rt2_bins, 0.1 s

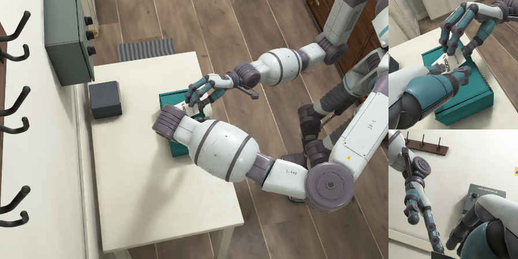R 647 109 149, 76 51 -40, 43 5 90, 18, tips 22 39 153, 30 77 155, 6 77 155. L 683 274 151, -22 22 -95, -20 94 26, 57, tips 88 -108 106, 47 -178 118, 7 -194 121. Base. Camera 713 953 1331, -4 -53 -85, -100 6 1

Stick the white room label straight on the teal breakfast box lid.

0 128 128 125 128 128 128 215 128 128 128 128 128 128 128 128 128 127 126 125 128 128 128 132 128 128 128 128 128 128 128 128 128 128 128 128
